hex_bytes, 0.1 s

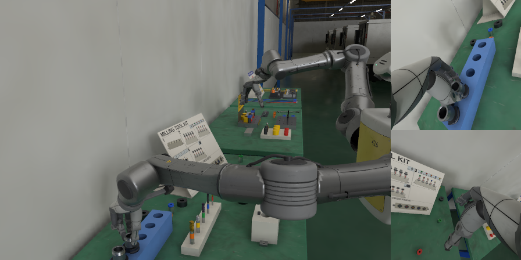R 260 297 1610, 1 100 0, -59 1 80, 104, tips 9 -10 133, 25 112 135, 7 113 135, -11 113 131. L -189 518 832, 1 100 0, 57 -1 -82, 23, tips 15 -31 134, 26 -70 135, 7 -70 135, -11 -44 68. Base. Camera 627, -1 25 97, 100 2 0

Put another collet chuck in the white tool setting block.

8008008008008008000008008008008008008008008008008008008007FD800798800800800EB2800800800800800800800800800800800800800800800
